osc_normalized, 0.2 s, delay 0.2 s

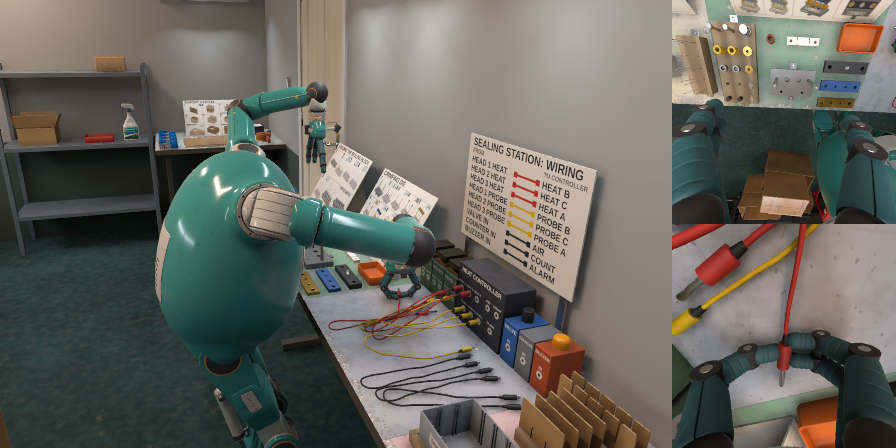R 449 -23 -2, 0 0 -100, -96 27 0, 6, tips 0 -12 128, 12 11 129, -12 11 129. L 300 360 337, 0 0 -100, 0 -100 0, 126, tips 0 75 145, 12 -74 147, -12 -74 147. Base. Camera -164 -1268 733, 29 89 -34, 95 -31 1

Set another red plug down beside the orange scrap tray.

[-0.023, 0.007, 0.145, 0.000, -0.001, -0.041, 1.00, 0.000, -0.018, 0.014, 0.000, 0.017, 0.010, 0.000, 0.018, 0.010, 0.000, 0.000, 0.000, 0.000, 0.000, 0.000, -1.00, 0.000, 0.000, 0.000, 0.000, 0.000, 0.000, 0.000, 0.000, 0.000, 0.000, 0.000, 0.000]
